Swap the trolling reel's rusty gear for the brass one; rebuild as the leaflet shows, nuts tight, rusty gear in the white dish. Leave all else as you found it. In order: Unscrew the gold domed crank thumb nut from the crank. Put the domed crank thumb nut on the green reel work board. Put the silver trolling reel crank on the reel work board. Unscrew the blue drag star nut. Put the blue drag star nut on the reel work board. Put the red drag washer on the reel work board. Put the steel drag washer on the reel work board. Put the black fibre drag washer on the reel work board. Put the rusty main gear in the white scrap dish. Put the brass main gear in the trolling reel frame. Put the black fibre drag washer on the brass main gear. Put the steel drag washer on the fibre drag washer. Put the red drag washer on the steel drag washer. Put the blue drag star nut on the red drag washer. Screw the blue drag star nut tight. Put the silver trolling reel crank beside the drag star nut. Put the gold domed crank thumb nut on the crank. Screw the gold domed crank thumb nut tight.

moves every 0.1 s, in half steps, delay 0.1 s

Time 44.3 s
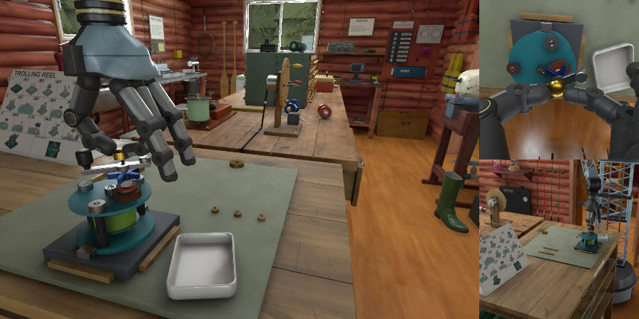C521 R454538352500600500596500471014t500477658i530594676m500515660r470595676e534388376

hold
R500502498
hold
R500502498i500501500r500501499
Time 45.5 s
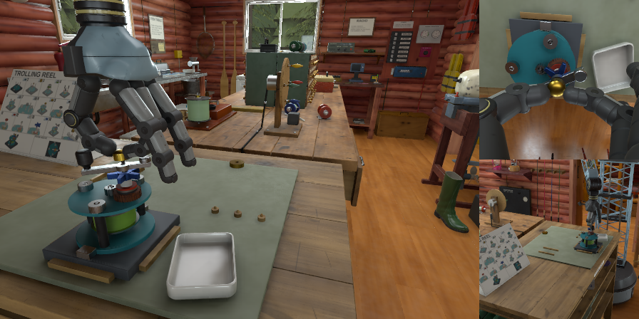C521 R455538351500600500596500471015t500477658i530595676m500515660r470595676e534388376

Rt500498500m500502500
Rt500497500i500507497m500505500r500507497
Rt500495500i500517491m500508500r500517491
Rt500497500i500519489r500520489
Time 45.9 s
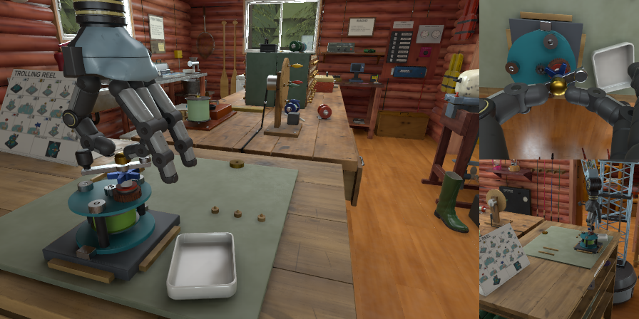C521 R454538351500600500596500471020t500475658i530598675m500518660r470598675e534388376

Rt500499500i500516490r500518488
Rt500501500i500513490r500514490
Ri500510492r500509492
R500500500500502500500i500507494r500506495
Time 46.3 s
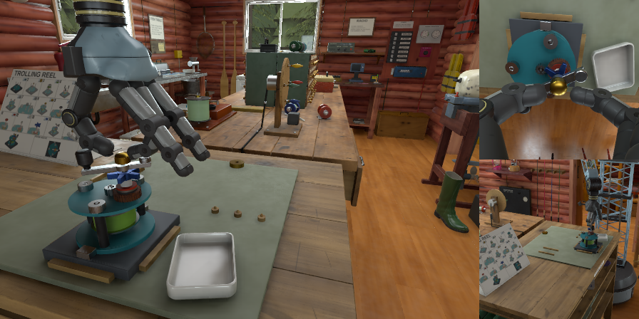C521 R454538351500600500596500471028t500473658i530617664m500524660r470618662e534388376

R502500498500532500500i500504496e489484476
R500500498500568500500
R499500496500590502500i500502498e482472455
R500500498500596502500i500503497
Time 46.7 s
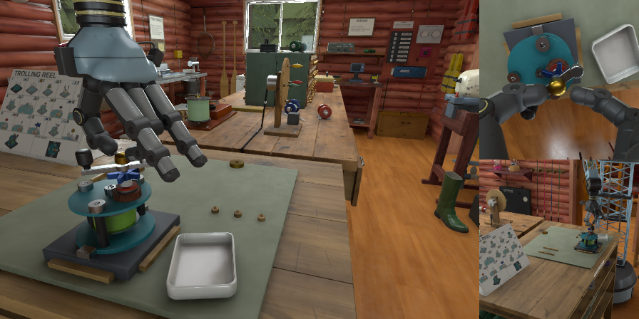C521 R455539351500600500581500442027t500473658i530620661m500524660r470624657e532386372

R500500502500596500500i500503497
R500500500500596500500i500505496
R498500498500598500500
R498500498500602500500i500505496
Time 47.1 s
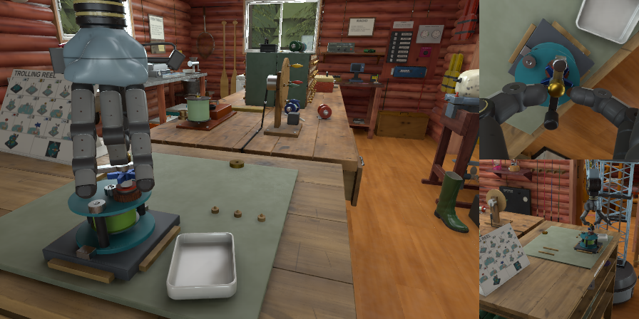C521 R454539351500600500532500405027t500473658i530620661m500524660r470624657e529381363

R500500500500604500500i500504496
R500500500500604502500i500502498
R500500500500604500500
R500500500500604500500
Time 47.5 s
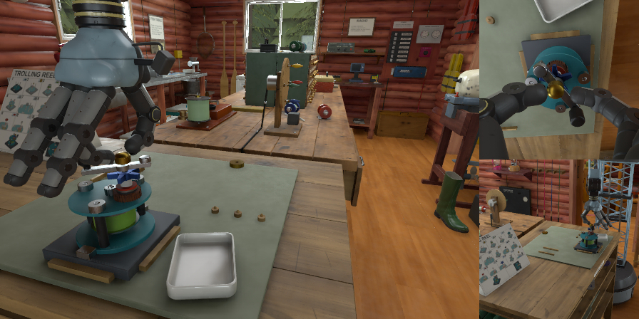C521 R454539351500600500449500414027t500473658i530625657m500524660r470624657e526378354

R500502500500604500500
R500502500500604500500
R500500502500604500500
R500500502500604500500
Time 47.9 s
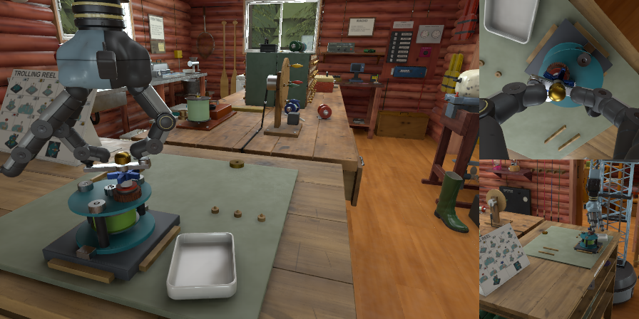C521 R454539351500600500403500475027t500473658i530625656m500524660r470624657e523377344

R502500500500602500500t500503500m500497500
R502502500500602500500t500505500m500495500
R500500500502588500500
R500500500502548500500t500504500m500495500
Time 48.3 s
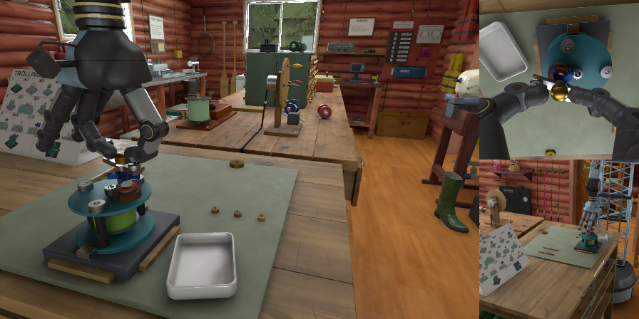C521 R454539352500600500413500548021t500476658i530625656m500521660r470624657e521377334

R502500500500514500500t500503500m500501500
Rt500503500m500501500
Rt500503500
Rt500504500
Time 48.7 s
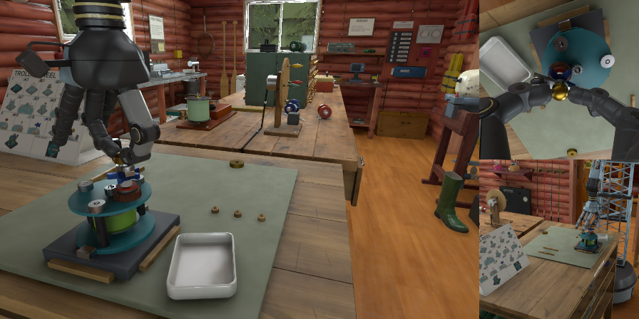C521 R454539352500600500420500560018t500480658i530625656m500521660r470624657e520377331

Rt500504500
R500500500500484500500t500500499i500499501m500497499
R498500500500444500500t500501498i500496504m500494497r500497502
R498500500500410500500i500494505m500493497r500496504
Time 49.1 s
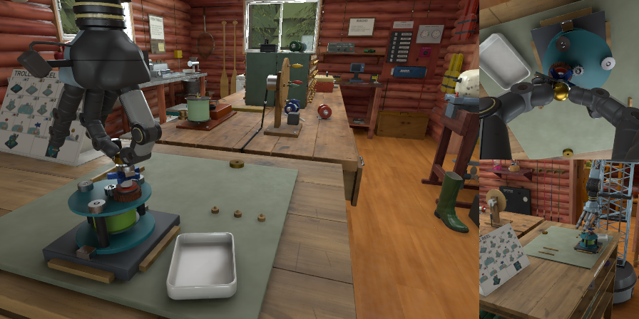C521 R454539352500600500414500552016t500481658i530625657m500521660r470624657e520377332

R500500500500396500500m500495498r500494505
R500500502500394500500t500503499r500494505
R500500502500394500500t500504498i500495503r500496503
R497500504500396500500i500494504m500496499r500496503
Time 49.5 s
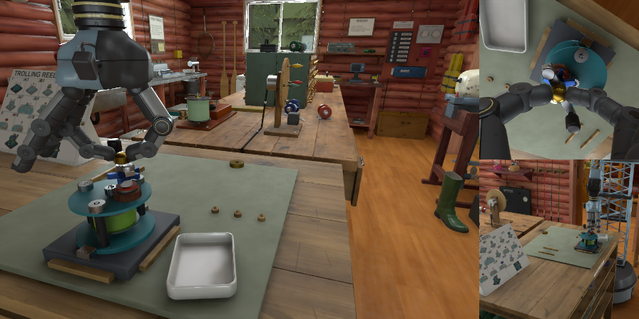C521 R454539351500600500402500479014t500480658i530619662m500518659r470618663e522377340

R495500503500396500500t500505497i500494505r500496503
R493498505500394500500t500506497i500496503m500496498r500495504
R494500501500394500500t500507496i500495503m500496498r500495503
R494500501498394500500t500508496i500496503m500495498
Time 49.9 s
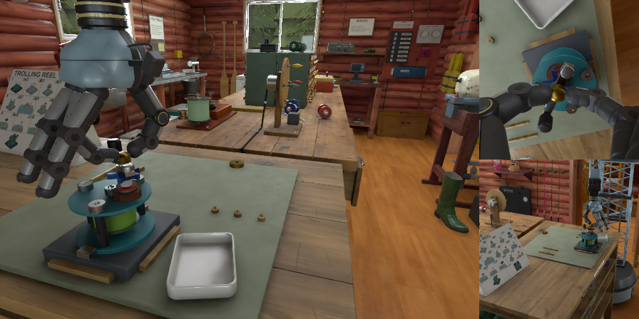C521 R455539351500600501445501417015t500479658i530612667m500517659r470613667e525378350

R494500497498394500500i500496503m500494497r500497502
R494500497500396500500t500509496i500496503m500493497r500496503
R497500495500398500500t500509495r500495503
R499502494500400500500t500509495m500491495
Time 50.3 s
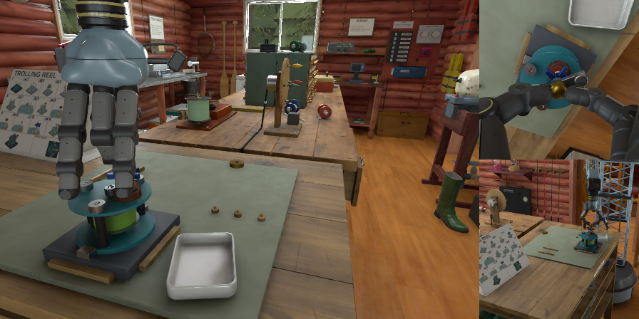C521 R455539352500600500518500402014t500480658i530607670m500517659r470608670e528380361

R501502496500402500500i500498501r500497502
R501502496500402500500t500510495i500497501m500490495r500496502
R501502496500402498500t500512494i500497502m500488494r500495502
R503502496500406498500i500495502m500487494e521536553
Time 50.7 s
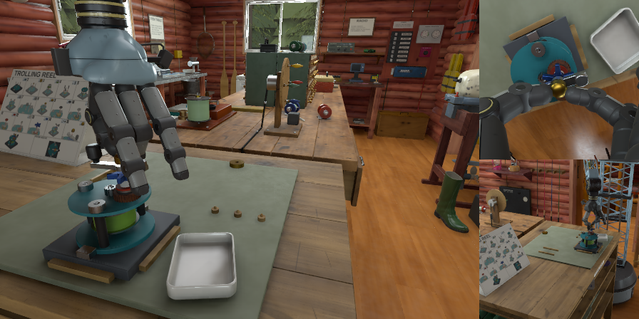C521 R454539352500600500579501438014t500480658i530604672m500518659r470603672e531384369

R502500498500436500500i500495503m500486493r500496502
R504496501498474500500t500513493m500485493r500496502
R502496500t500512493i500495502m500485492r500496502
R502496498500500500500
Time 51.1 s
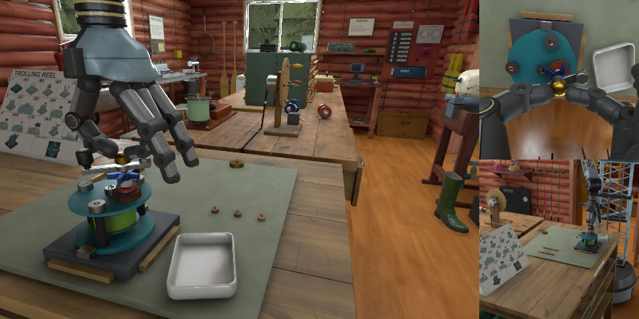C521 R454539351500600500596500472014t500481659i530599675m500518660r470598675e534389376

hold
hold
Rt500508495m500491495
Rt500501499m500498499
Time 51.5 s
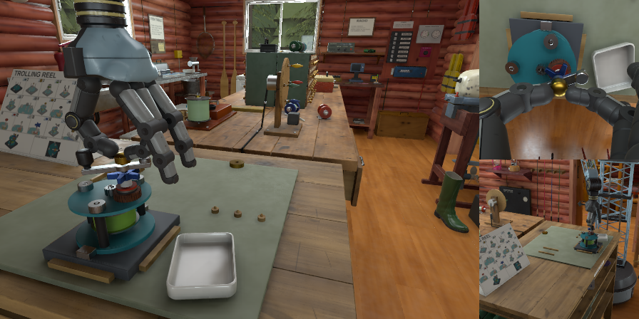C521 R454539351500600500596500472014t500481659i530595676m500518660r470596675e534389376

Rt500499500m500501500
hold
Rt500498500m500502500
Rt500498500m500502500
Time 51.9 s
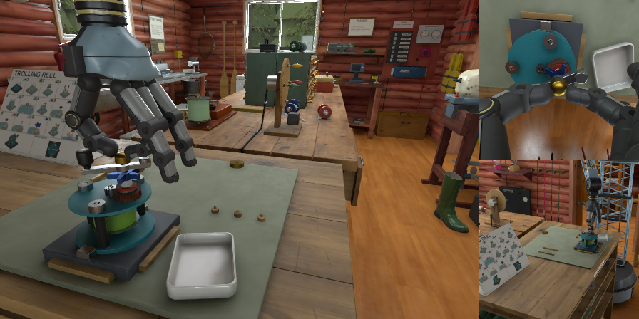C521 R455538351500600500596500472015t500480659i530595676m500518660r470596675e534388377

Rt500495500m500504500
Rt500494500i500513493m500506500r500513493
Ri500520489m500504500r500517491
Rt500497499i500520488r500516490
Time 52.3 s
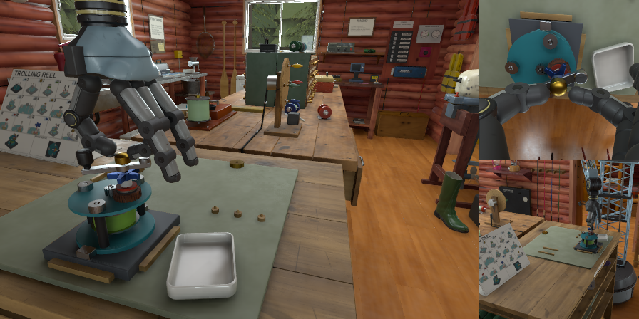C521 R455538351500600500596500472025t500475659i530602673m500523660r470602672e534388377

Ri500516488r500515489
Ri500511492r500512490
R500500500500514500500i500507494r500509493
R500500500500550500500i500504497e485480466
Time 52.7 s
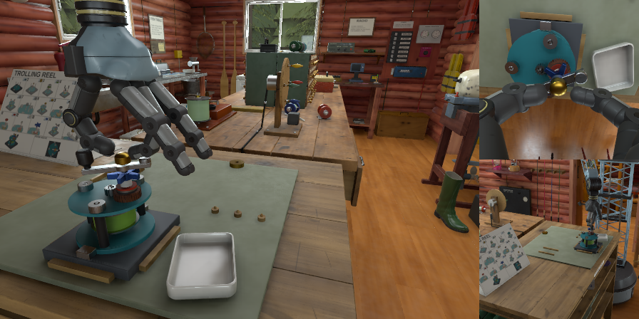C521 R455538351500600500596500471027t500473658i530622659m500524660r470620660e534388377

R500500498500582500500r500503498
R499498496500594500500i500501499
R498500498500596500500
R500500502500596500500
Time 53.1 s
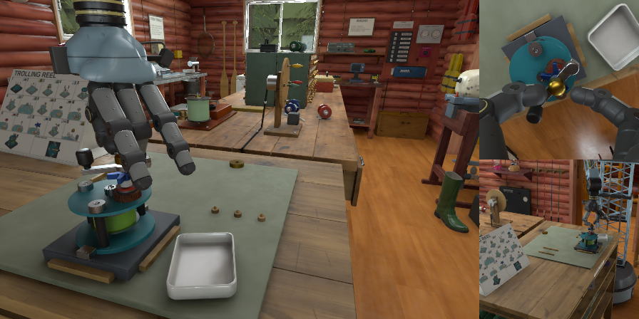C521 R455538351500600500563500423027t500473658i530624657m500524660r470625657e531384369

R498500500500598502500
R498500498500600502500
R500500498500602500500
R500500500500604500500
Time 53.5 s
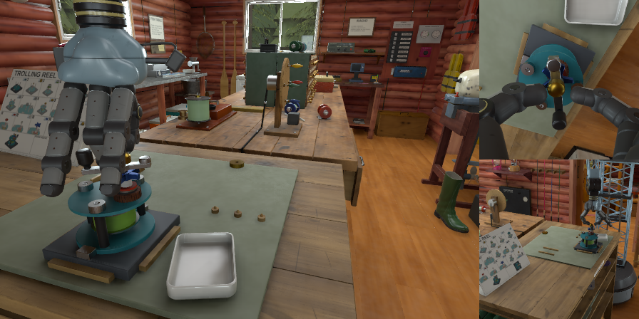C521 R454539351500600500495500400027t500473658i530624657m500524660r470625657e528380360

R500500500500604500500
R500502500500604500500
R500502500500604500500
R500500500500604500500
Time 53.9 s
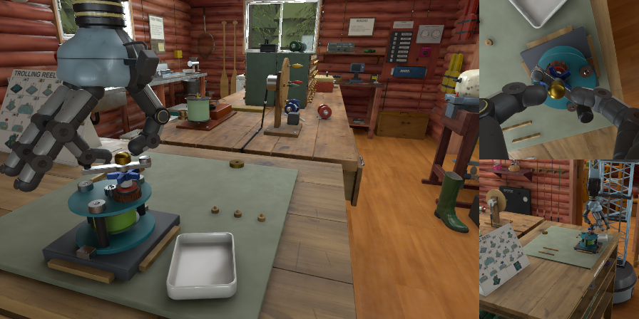C521 R454539351500600500426500432027t500473658i530624657m500524660r470625657e525378350

R500500500500604500500
R500500500500604500500
R500500500500604500500t500501500m500499499
R500500502500604500500t500505500m500495499
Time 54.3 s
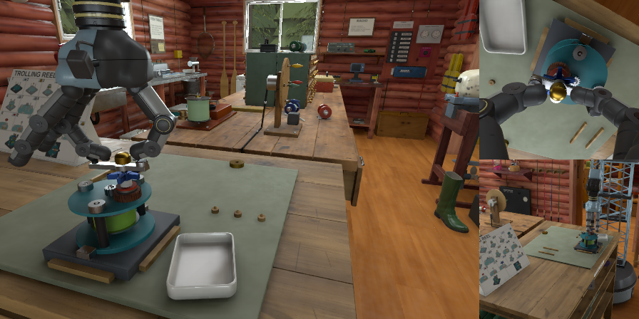C521 R454539351500600500400500504027t500473658i530624657m500524660r470625657e522377341

R502502502502600500500m500495500
R502502500502568500500m500495500
R500500498500528500500t500503500m500495500
Rt500503500m500501500
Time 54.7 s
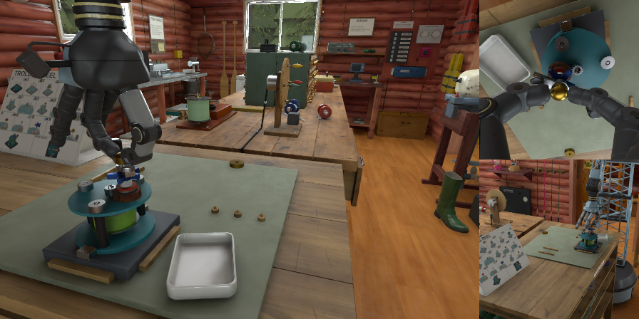C521 R454539352500600500420500559019t500478658i530624657m500520660r470625657e520377331

Rt500503500m500501500
Rt500504500
Rt500500499m500497499
Rt500501499i500497503m500493498r500496503
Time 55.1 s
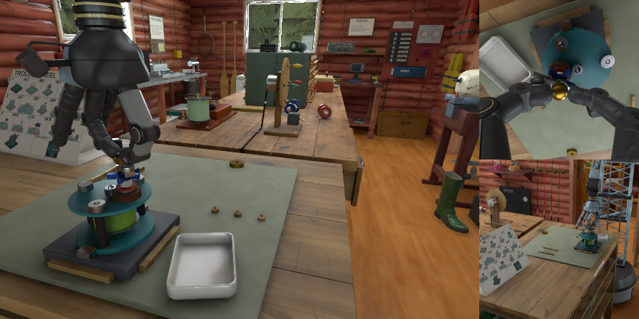C521 R454539352500600500420500559016t500481658i530624657m500520660r470625657e520377331

R500500502i500494505r500494505
Ri500493506m500494498r500493506
Rt500502499i500492506r500493506
Rt500503499i500492506r500492506
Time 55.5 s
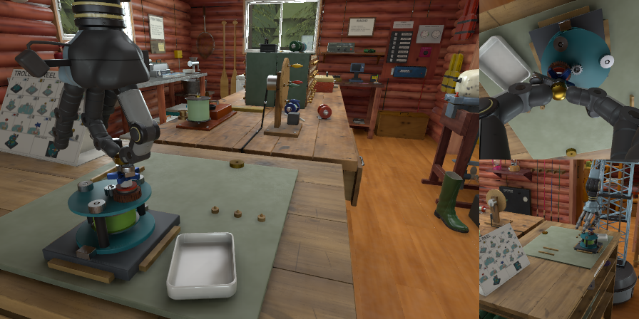C521 R454539352500600500419500559015t500480658i530619662m500518660r470619662e520377331

Ri500493505
R500500500500484500500
R500500500500444500500i500497502r500497502
R500500500500410500500i500499501r500498501
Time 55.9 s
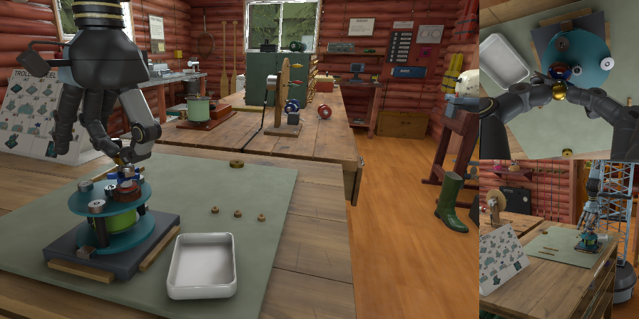C521 R454539352500600500417500556015t500480658i530612667m500518660r470612667e520377332

R500498500500398500500r500499500
R500498500500396500500i500501499r500501499
R500500500500396500500i500502498r500503498
R500500500500396500500t500504498m500495498
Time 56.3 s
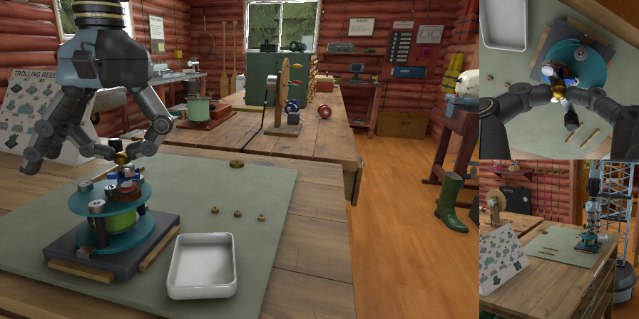C521 R454539351500600500402500479015t500480658i530611668m500518660r470611667e522377341

R498500500500396500500i500501499m500494497
R498500500500396500500t500505497i500500501m500493497r500499501
R498498500500396500500i500498501r500498501
R498500500498396500500t500507497i500497502m500493497r500497502
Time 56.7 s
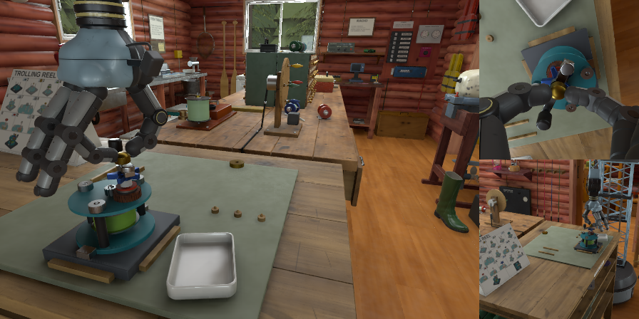C521 R455539351500600501445500416014t500479658i530613666m500517660r470612667e525378351

R498500500498396500500t500507496m500492496r500497502
R498500500500396500500t500508496i500497502r500497502
R498500498500398500500i500496502m500491495r500496502
R498500498500400500500t500509495i500496503m500490495r500496502
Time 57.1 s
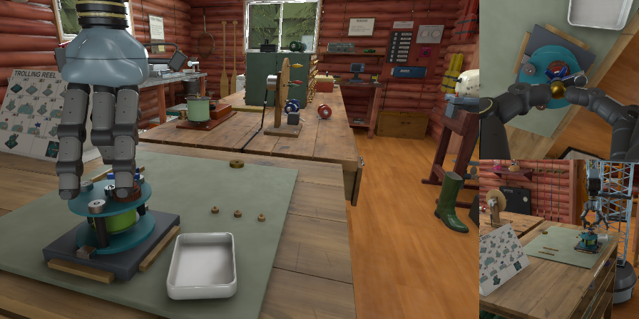C521 R455539352500600500519500402014t500479658i530609669m500517660r470609669e528380361

R498500498500404498500t500510495i500496502m500488495r500496502
R498500498500406498500i500496502m500488494r500497502
R498500498500406500500t500510494i500496502m500487493r500496502
R501502496500408500500t500511494i500497502m500486492r500496502e526538560
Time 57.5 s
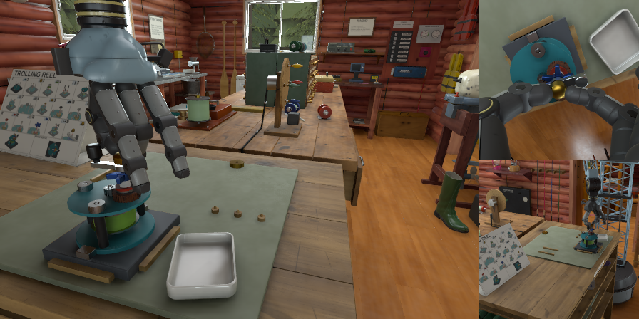C521 R455539352500600500579500439014t500480659i530603672m500517661r470604671e531385370

R501498496500436500500i500496502m500485492r500496502e522540556
R500496498i500496502m500484491r500496502
R501496496500496500500t500512493i500496502m500483491r500496502
Rt500511493i500496502m500484491r500496502
